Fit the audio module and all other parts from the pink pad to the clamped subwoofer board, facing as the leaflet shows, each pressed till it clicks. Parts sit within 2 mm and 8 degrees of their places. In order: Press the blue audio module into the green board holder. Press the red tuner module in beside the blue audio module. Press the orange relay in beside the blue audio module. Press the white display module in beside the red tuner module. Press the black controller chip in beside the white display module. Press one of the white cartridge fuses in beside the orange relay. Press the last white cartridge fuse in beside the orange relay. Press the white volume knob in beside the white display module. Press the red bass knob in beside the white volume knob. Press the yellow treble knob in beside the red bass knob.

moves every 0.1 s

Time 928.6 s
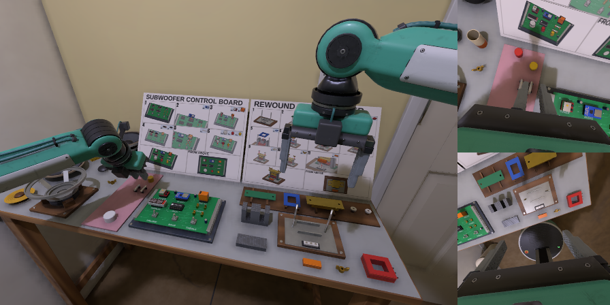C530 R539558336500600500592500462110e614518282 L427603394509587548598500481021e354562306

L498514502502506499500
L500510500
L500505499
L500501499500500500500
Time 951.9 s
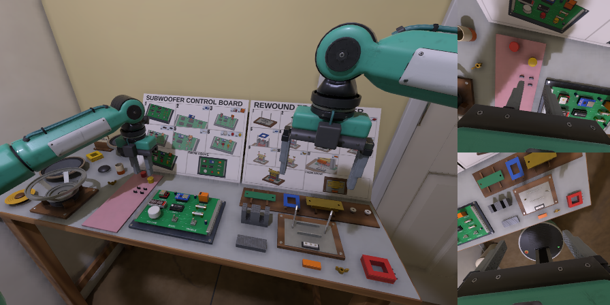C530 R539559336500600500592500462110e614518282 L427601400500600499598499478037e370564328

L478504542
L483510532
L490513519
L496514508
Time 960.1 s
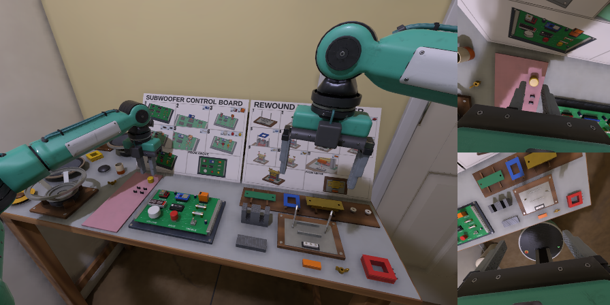C530 R539559336500600500592500462110e614518282 L428608406500600499598500478030e373566332

hold
hold
hold
L500506499
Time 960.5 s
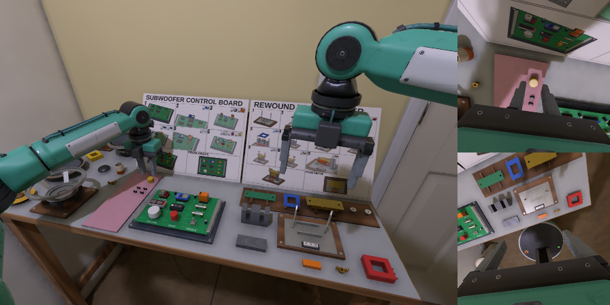C530 R539559336500600500592500462110e614518282 L429608406500600500598500478030e373566332

L500512499
L500514498
L501512498
L501507499
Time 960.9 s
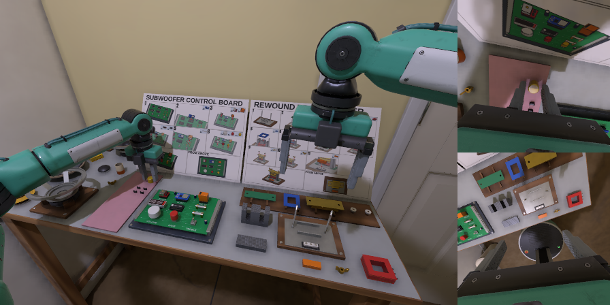C530 R539559336500600500592500462110e614518282 L429615406500600500598500478030e373568331

L500503499
L500501499
hold
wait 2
L501498499501500500470
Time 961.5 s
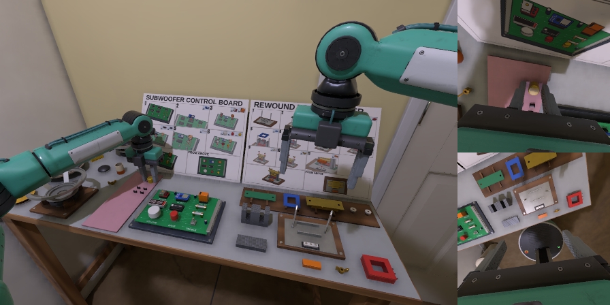C530 R539559336500600500592500462110e614518282 L428616406500600500598500478030e373568331

hold
hold
hold
hold
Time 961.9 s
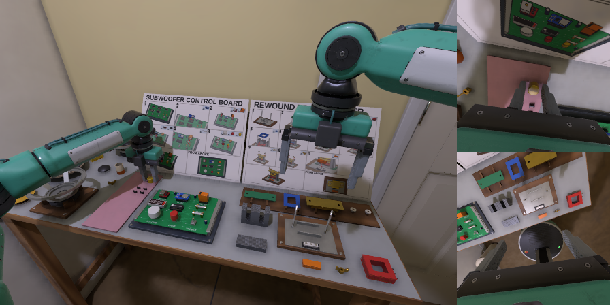C530 R539559336500600500592500462110e614518282 L429615406500600500598500478027e373568331

hold
hold
hold
L500494499
L500486499
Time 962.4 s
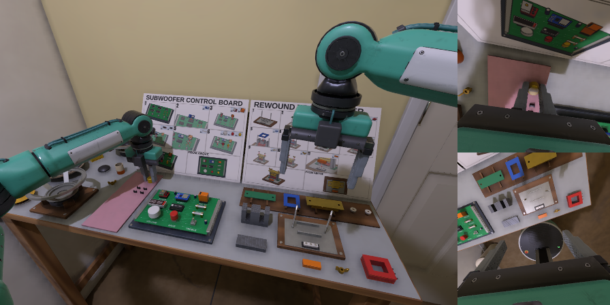C530 R539559336500600500592500462110e614518282 L429615406500600500598500478020e373568331

L502475497
L504463495e504488505
L512464486
L525476471
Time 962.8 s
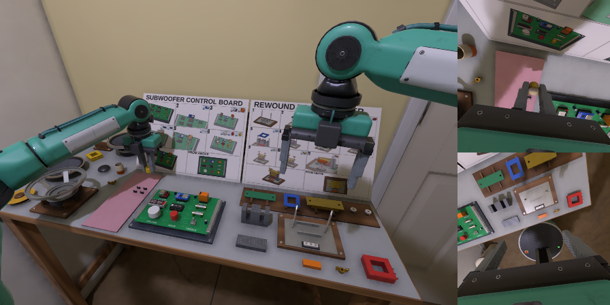C530 R539558336500600500592500462110e614518282 L431602404500600501598500478020e373564331

L534489461
L537496458499500500500
L538499457
L538500456
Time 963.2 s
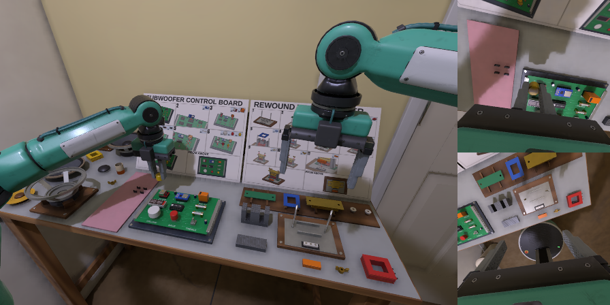C530 R539558336500600500592500462110e614518282 L446599387500600501598501478020e373564331

L538500456e509500508
L539499457e512497511
L539499457e515500513
L537500458e519501515
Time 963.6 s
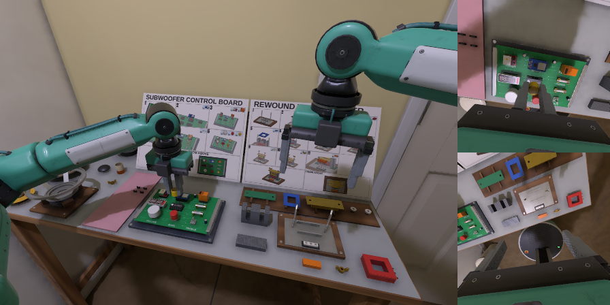C530 R539558336500600500592500462110e614518282 L462599368500600501598501478020e377564335

L533501463
L527505470
L518509479499500500500
L509511488
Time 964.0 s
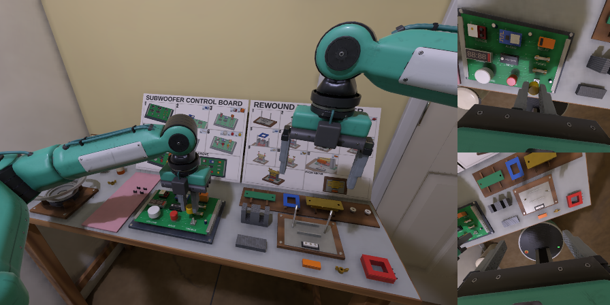C530 R539559336500600500592500462110e613518282 L473601355500600500598500478020e383565340

L504509495
L502506498
hold
hold
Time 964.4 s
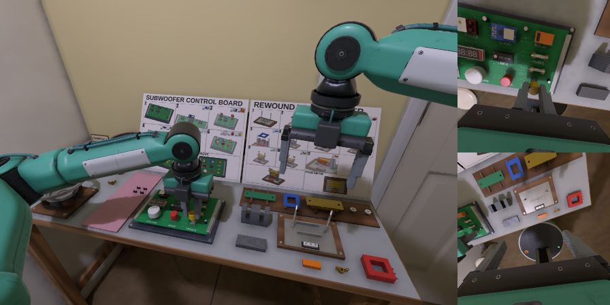C530 R539559336500600500592500462110e614518282 L475605354500600500598500478020e384566341

L500499499
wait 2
L501500499
L501502499
L500505499
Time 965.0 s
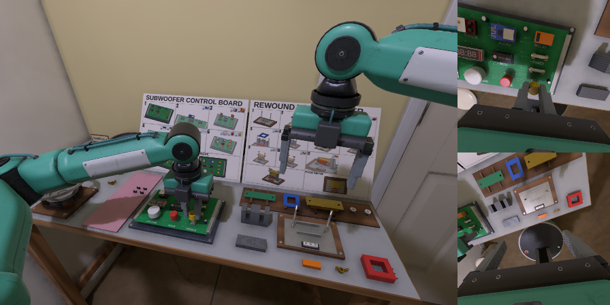C530 R539559336500600500592500462110e614518282 L475605354500600500598500478020e384567341

L500507499
L500508499
L500507499
L500506499
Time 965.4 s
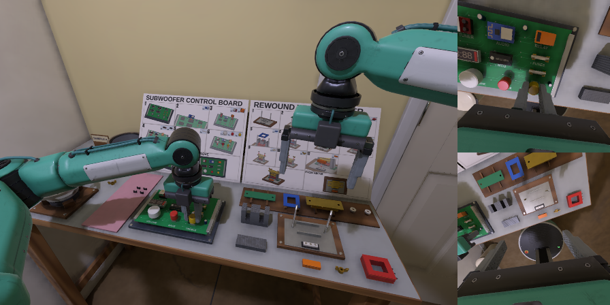C530 R539559336500600500592500462110e614518282 L474608354500600500598500478020e383568340

L500509499
hold
hold
L500503499
